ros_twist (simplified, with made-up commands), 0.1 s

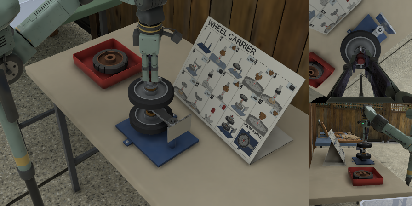R 391 -453 233, 0 0 -100, -91 -42 0, 18. Base. Camera -391 -926 915, 65 38 -66, 51 -86 0

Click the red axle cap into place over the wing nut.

twist: {linear: {x: 0.000, y: 0.000, z: 0.000}, angular: {x: 0.00, y: 0.00, z: 0.00}}
gripper: {position: 0.036}
cmd_vel: {linear: {x: 0.000, y: 0.000}, angular: {z: 0.00}}
